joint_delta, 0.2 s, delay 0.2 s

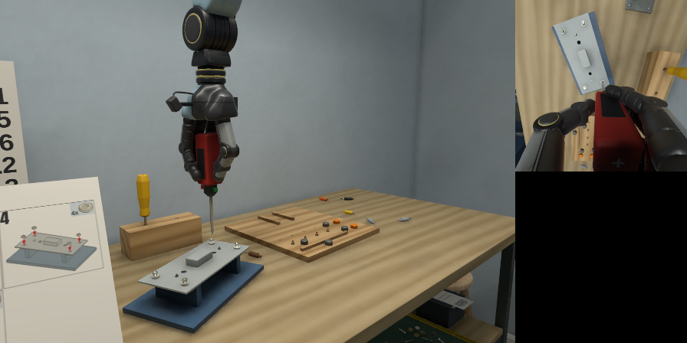R joints 6 54 -6 101 11 23 2, 719 -116 223, 3 -1 -100, 93 -36 3, 36, tips 0 -20 175, 30 15 176, 0 39 179, -30 14 177. Torso joints 800. Camera 296 537 349, 43 -89 -17, -90 -43 -2

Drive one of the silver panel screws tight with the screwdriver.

R493504496501500491505485t500514494i500500500m500476493r500502501
